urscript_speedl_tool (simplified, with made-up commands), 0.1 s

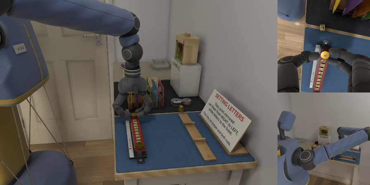R -22 440 743, 0 100 0, 97 0 25, 23, tips 0 -23 158, 15 23 160, -15 22 160. Base. Camera 481, 0 41 91, 100 0 0

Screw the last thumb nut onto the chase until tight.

speedl(in_tool([-0.006, 0.003, 0.002, -0.01, 0.02, -1.82]), a=5)
rq_move(216)
set_thumb([0.000, 0.000, 0.000])
set_index([0.000, 0.000, 0.000])
set_middle([0.000, 0.000, 0.000])
set_base([0.000, 0.000, 0.00])
